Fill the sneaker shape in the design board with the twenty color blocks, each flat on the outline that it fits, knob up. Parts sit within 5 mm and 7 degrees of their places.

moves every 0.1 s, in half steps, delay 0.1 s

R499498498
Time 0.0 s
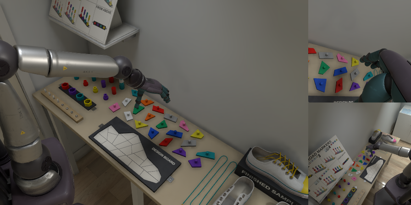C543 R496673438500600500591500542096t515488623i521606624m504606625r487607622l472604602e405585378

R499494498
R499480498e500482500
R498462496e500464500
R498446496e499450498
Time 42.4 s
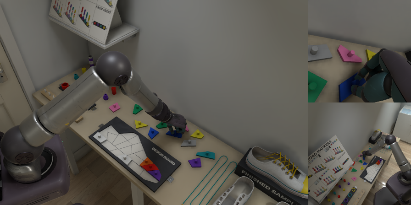C543 R525730447500600500597500525001t515534625i516557626m506544574r490540566l479539559e470605397

R480440483500504500500m500500497r500500497l501501498
R459440467500510500500t501509498m500500497r500500497l501501498
R430456446500518500500
R406478427500524500500m500500497r500500497l500500498
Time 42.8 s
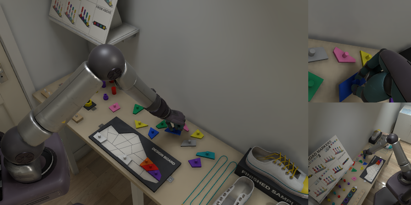C543 R522722444500600500597500523001t515535624i516557626m506544570r490540562l479540556e465597395

R390494412500528500500e469458471
R383500407500530500500m500500497r500501498l500501498
R380500406500530500500
R384502409500530500500
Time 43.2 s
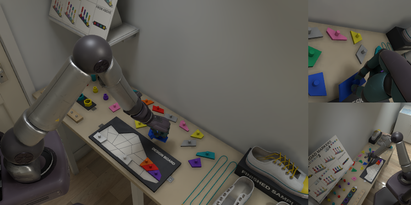C543 R504719430500600500600500507001t515535624i516557626m506544567r490540559l478541553e459588390

R395512417500526500500m500500499r500501499
R410524429499522503500
R437532451499516503500
R463534472
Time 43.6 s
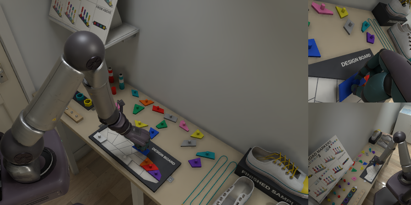C543 R485721415501600500599499490001t515535624i516557626m506544565r490542558l479541553e456585389

R484524486500504500500
R495510494500502500500
hold
R499498498
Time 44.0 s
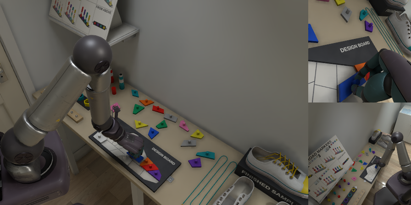C543 R480725412500600500599500486001t515535624i516557626m506544565r490542558l479541553e460589391

hold
R499500498
R498508496500502500500
R498514496
R500516496500502500500
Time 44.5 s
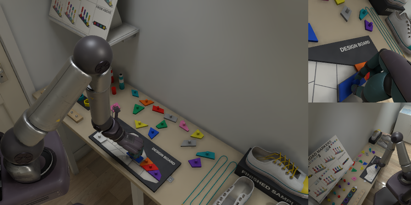C543 R480726412500600500599500485001t515535624i516557626m506544565r490542558l479541553e460589391

R502512495t501507498i501493498
R502508495t500502499i500498499
R500504496t500499500i500501500
Rt500497500i500503500
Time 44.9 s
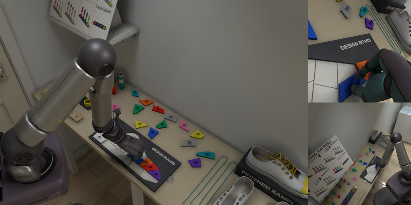C543 R480728411500600500599500484002t515534624i516558626m506544565r490542558l479541553e462592392

R499498498t500495500i499505500
R499478498t500494500i499507500m500499503r500500502l500498502
R501456502t500497500i499505500m500499505l500499504e464460478
R511432517r500499506e443440475
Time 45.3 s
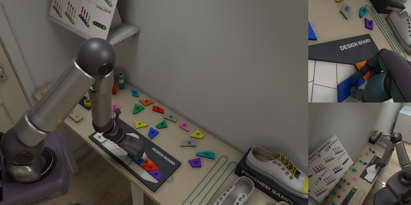C543 R480728411500600500599500484009t515530624i515562626m506544566r490542558l478541553e462591392

R525424539500502500500l500500503e435442482
R544440572500504500500m500500502r500499504e457468504
R559468602500506500500m500500502r500500502l500500502e493504526
R571488621500508500500m500500502r500500502e522532543
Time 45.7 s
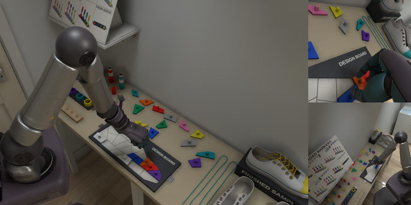C543 R486715420500600500598500483011t515529624i515565626m506543570r490541564l478540557e452582389

R576498627500508500500m500500502
R577500629500508500500m500500502l501499501
R575504628502508499500m500500502
R567520614502508499500m500501502
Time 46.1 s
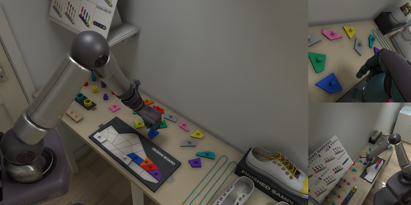C543 R500715443500600499597500478010t515529624i515565626m507543573r490541566l479540559e457589397

R558538596502506499500
R540546565
R523542536501502497500
R508526512
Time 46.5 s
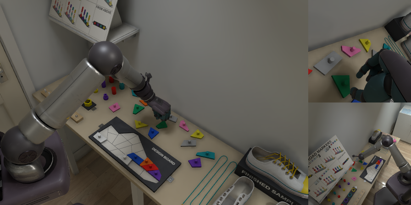C543 R510722460499600500597501474011t515529624i515565626m507544574r490541566l479539559e464603407

hold
hold
hold
R499508498
R499518498
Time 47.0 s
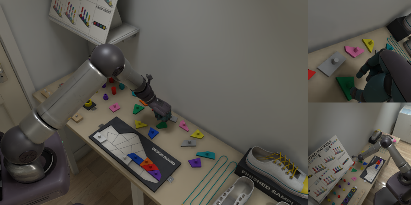C543 R510724461500600500597500474011t515529624i515565626m507544574r490541566l479539559e465606409

R499526498
R499526498t500505500i501493500
R499522498
R499516498t500505500i501493500
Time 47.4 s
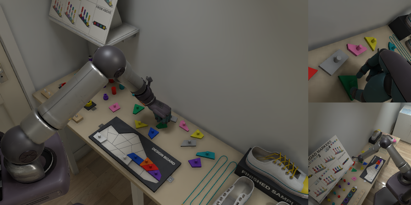C543 R510728461500600500597500474009t515529625i515564626m507544574r490541566l479539559e466609411

Rt500505500i501493500
Rt500505500i501493500
Rt501503499i501495498m500500499
R498496496t501507497i501491496m500500497r500500497l500500498
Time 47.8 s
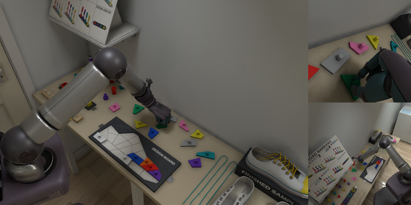C543 R510730461500600500597500474002t515534625i516557627m507544575r490541566l479539559e466610412

R498480496t501508497
R496458493501496502500t501509497i501494497m500500497r500500497l501500497
R492440484501486502500t501507498m500500497r500500497
R485438472500470500500t501507498m500500497r500500497l501501498
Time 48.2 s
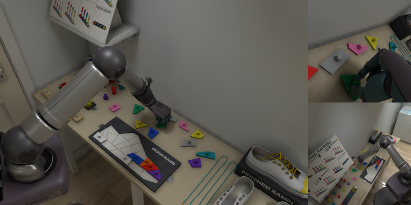C543 R510727461500600500597500475001t515534624i516556626m507544571r490541563l479539557e465608410

R476456454500450500500m500500497r500500497l500500498
R468478438500434500500
R460494426500422500500m500500497r500501497l500500498
R455498422500418500500
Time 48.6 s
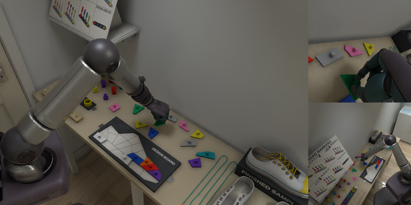C543 R507719454500600500600500501001t515534624i516556626m507544568r490540560l479539554e462596400

R453500421501416502500e514472396
R453500421501416502500m500501498r499501499l500501499e529488368
R455500422501414502500e536506347
R455498422500414500500e530518334
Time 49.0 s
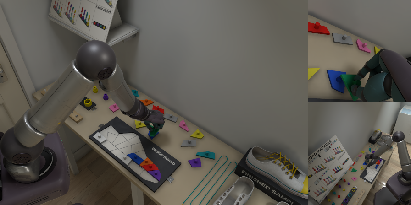C543 R499719440500600500586500551001t515534624i516556626m507544565r490541558l479540553e463590383

R456498423500414500500
R459500424502416499500
R464510431503424501500
R472520440503436501500
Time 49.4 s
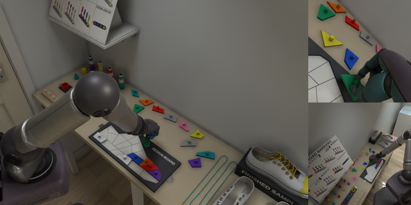C543 R490719426500600499548501588002t515534624i516556626m507545564r490542558l478541552e467594354

R482530460502456499500
R489532479502474499500
R494524492500488500500
hold
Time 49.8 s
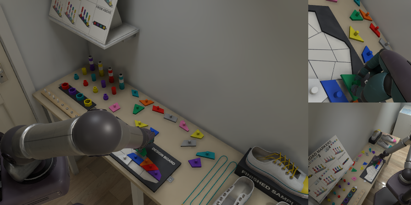C543 R486724418500600500518500598002t515534624i516556626m507545564r490542558l478541552e469603337

hold
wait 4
R500498500
hold
R498498501
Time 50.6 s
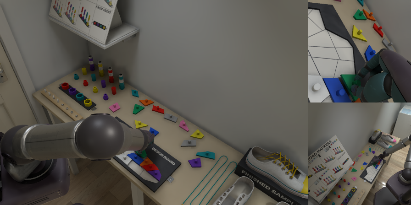C543 R486725418500600500517500599002t515534624i516556626m507545564r490542558l478541552e470605337

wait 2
R498502501500498500500
R496504502500494500500
R496508500
R497512499
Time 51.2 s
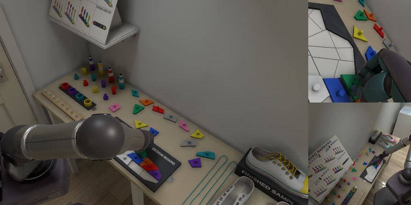C543 R486726418500600500515500599002t515534624i516556626m507545564r490542558l478541552e470605337

R500514496
R503512492t501505499i501494498
R503508492t500502499i500498499
R502504495t500499500i500501500
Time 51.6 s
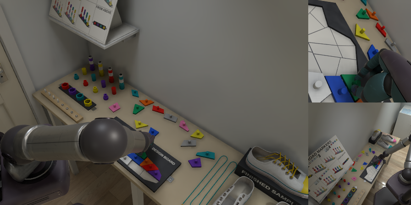C543 R486728417500600500514500599002t515534624i516556626m507545564r490542558l478541552e472607337

Rt500497500i500503500
R500496500t500495500i499505500
R498478501t500494500i499508499m500500502r500498503l500500502
R497456504500496500500t500498500i499506500m500497505r501497504l500499503
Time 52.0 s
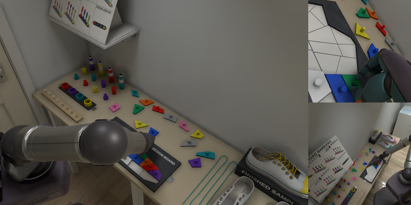C543 R486728417500600500514500599008t515530624i516560626m507545564r490542558l478541552e472608336

R495432516500486500500m500499504r500499506
R495424534500474500500
R493440564500454500500i500499500m500500502r500501503l500500502
R492468590500438500500r500500502
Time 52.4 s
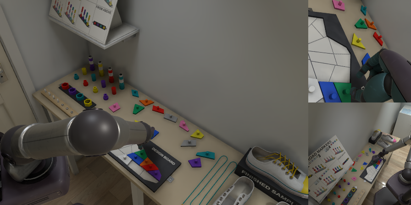C543 R486717421500600500503500600011t515529624i515566626m507544569r490540564l478540555e467601337

R489488609500424500500m499500502r500500502
R488496616501418502500m499500502l500500502
R487500619501416502500m500500502e562566608
R488504616500418500500m500500502
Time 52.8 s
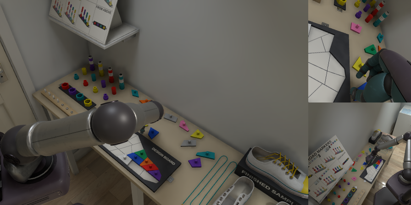C543 R484715441500600500457500590010t515529624i515565626m506543571r490540566l478540558e476607349

R488522605502426499500m500500502l501500501
R489540589502438499500m500500502
R492548558500458500500m500501502
R494542532500476500500l500499501
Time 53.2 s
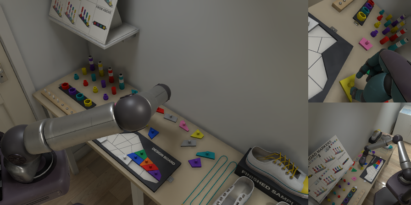C543 R483719459500600500423500563010t515529624i515565626m506543573r490540566l479540559e484620370

R497526511500490500500
hold
hold
hold
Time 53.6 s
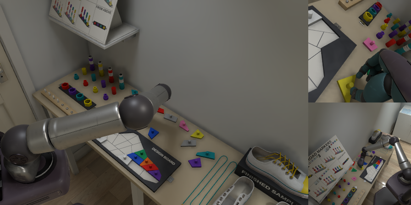C543 R482724462500600500418500557011t515529624i515564626m506544574r490540566l478539560e486627377

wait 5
R500496496500490500500
R500498496500480500500
R499500498500472500500
R499506498500474500500
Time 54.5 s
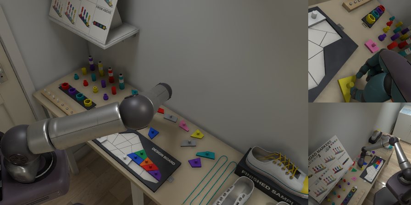C543 R483724462500600500414500551010t515529624i515564626m506544574r490540566l478539560e486627378

R499512498500482500500
R498518496
R499522498
R499524498t500505500i500494500
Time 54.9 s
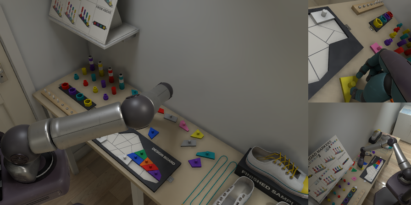C543 R482726462500600500409500542010t515529624i515564626m506544574r490540566l478539560e486630381

R499520498
R499514498i501493500
R499506498t500504500i501493500
Rt500504500i501493500
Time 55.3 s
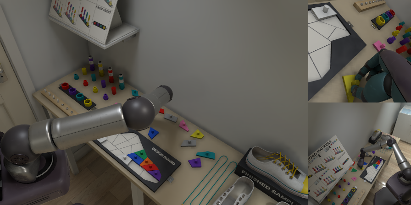C543 R483730462500600500409500542003t515533624i516558626m506544574r490540566l478539560e487633381

Rt500502499i500496498
R499498498t500507497i501492496m500500497r500500498l501501498
R498482496t501507497r500500497
R494460496502504499500t501509498i501492498m500500497l501500497
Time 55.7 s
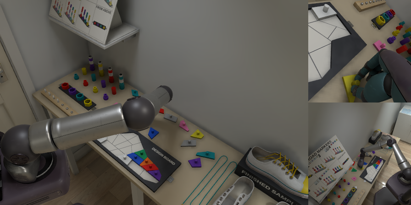C543 R483730462500600500409500542002t515533624i516556625m506544573r490540565l479539559e487633381

R482442491502512499500m500500497r500500497l500500497
R464438487500526500500m500500497r500500497
R439454477500544500500
R417476470500560500500i501491497m500500497r500500497l501501498
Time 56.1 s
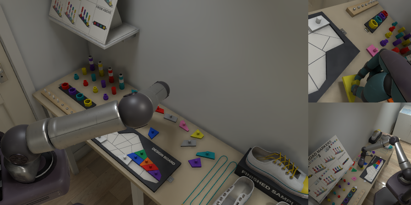C543 R479721460500600500414500551001t515534624i516557626m506544569r490540561l479540555e485625377

R403492464500572500500
R395498462501578502500
R391498462501580502500m500500497r500501498l500501498
R393502463501580502500
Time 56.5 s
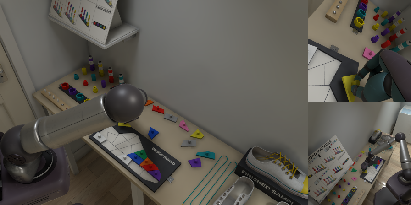C543 R461719455500600500445500583001t515534624i516556626m506544567r490540559l479540554e480610368

R404512466502572499500
R422524470502560499500r499502499
R447530480501540497500
R471530488499524498500
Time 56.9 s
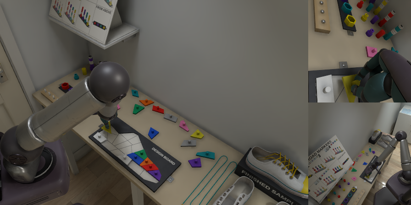C543 R445722449500600500485500599001t515534624i516556626m506544564r490542557l479541552e471598374

R487520493
hold
hold
hold
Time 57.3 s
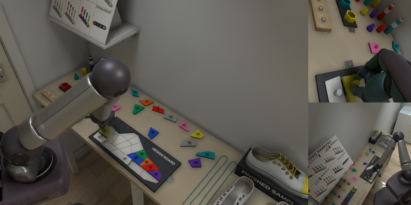C543 R442725448500600500492500600001t515534624i516556626m506544564r490542557l479541552e471599380

R499500503500504500500
R500502504500510500500
R499508503
R497512499
R495514498
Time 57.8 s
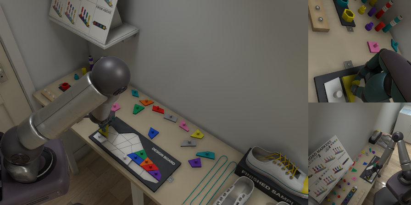C543 R442726449500600499496501600001t515534624i516556626m506544564r490542557l479541552e471599382

R493510499t501506499i501494498
R495508498t500502499i500498499
R496504497t500499500i500501500
Rt500497500i500503500
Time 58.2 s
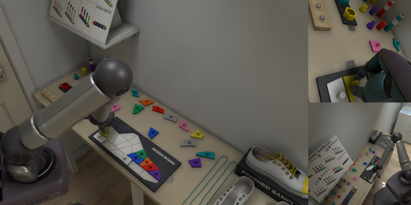C543 R442728449500600499496501600002t515533625i516556626m506544564r490542557l479541552e472601384

R499496498t500495500i499505500
R499478498t500493500i499509499m500499504r500500503l500499503
R501454502t500497500i499507500m500500504r500500504
R510432520502502499500t501500500i500503500m500500504r500500504
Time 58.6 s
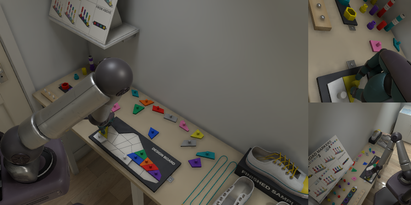C543 R441728449500600499496501600009t515528625i515562626m507544565r490542558l478541553e472601384

R519424542500506500500m500500502r500500503l500500502
R536442578500510500500m500500502r500498504
R548468608500514500500t500501500m500500502r500498504l500500502
R559490629500516500500m500500502
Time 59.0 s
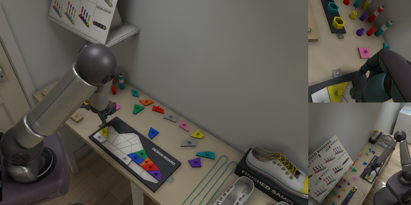C543 R445716455500600500499500600011t515528625i515565626m507544569r490542563l478540556e462589384

R565496635500518500500m500500502l500500502
R567498639502520499500m500500502r500500501
R566498637502520499500m500500502l501500501
R566498637502518499500m499500502
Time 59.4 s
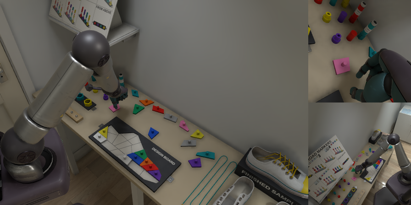C543 R455715477500600499508501600010t515529625i515565626m507543571r490540565l478540558e456591401

R565502635502518499500l501499501
R558518623502516499500m500500501
R548538603502514499500
R535546568501510497500
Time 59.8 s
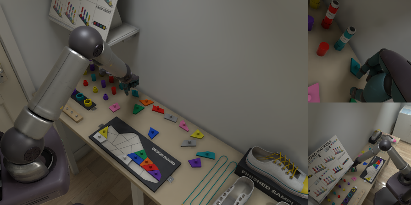C543 R468716505499600500521501598010t515529625i515565626m506543574r490540566l479540559e448598421

R521544536501506497500
R508528512
R503514501502502499500
hold
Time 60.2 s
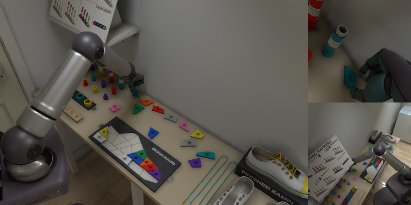C543 R473723514500600500525500597010t515529625i515565626m507543574r490540566l479539559e446608430

hold
hold
R500500504514500497500
R502502513528500493500
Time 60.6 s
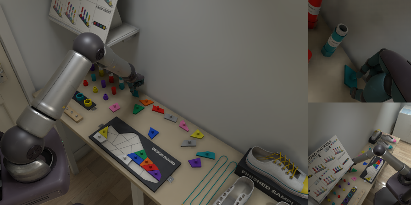C543 R473724515500600500526500597010t515529625i515565626m507543574r490540566l479539559e447608430

R506502515537500490500
R505500518539500489500e611568432
R502506513528500493500e584564448
R501514506e549550473
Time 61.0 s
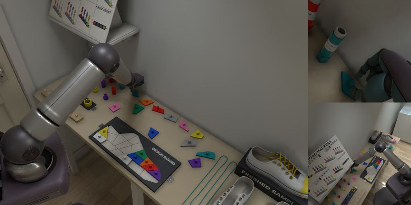C543 R474725518505598519525480595010t515529625i515565626m507543574r490540566l479539559e462615421

R498520501e523536493
R499522498503500501500t500506500i501493500e513528500
R499520498i500493500e508522503
R499514498i501493500e503516505
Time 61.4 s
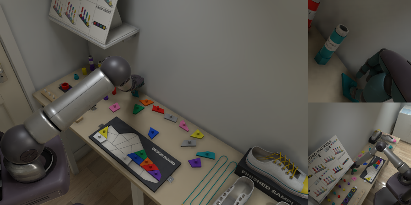C543 R474728520507597525525474593008t515530625i516564626m507543574r490540566l479539559e468623418

R498508496t500505500i501493500e502510504
Rt500503499i501495499e501506502
Rt500506498i501491497m500500498r500500498l500500499
Rt501506498i501491496m500500497r500500497l500500497
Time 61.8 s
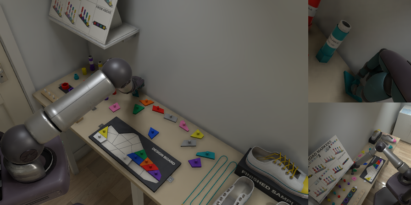C543 R474730519507596525525474593001t515535625i516558627m507543574r490540566l479539559e469624418

R499500498t501509498i502489497m500500497l501500497
R499498498m500500497r500500497
R499490494i501489497m500500497r500500497l501501498
R497480490
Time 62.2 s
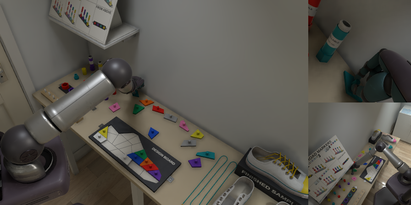C543 R474730519506597525525474593000t515536625i517558627m507543570r490540563l479539556e469624418

R494462480m500500497r500500497l500500498
R493452472m500500497l500500498
R491448464
R491454460m500501498r500501498l500501498
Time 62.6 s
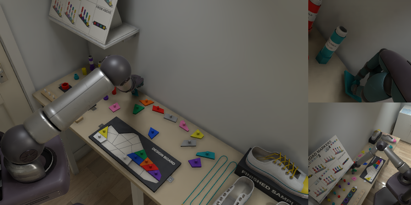C543 R473725517507596525525474593001t515535625i516557626m507544567r490540560l479540554e468619415

R491470455499496498500
R492486446499492498500
R488496416498484496500r500502499
R485498382497478495500
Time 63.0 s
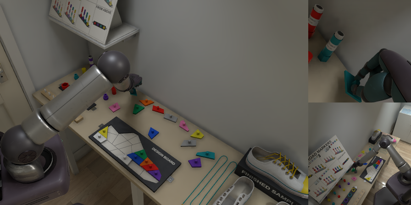C543 R472719509507596525523474594001t515535625i516557626m507545565r490541558l478541552e469612409

R481496353495470494500
R477496341489468497500
R477498337486466498500
R476500335485466497500
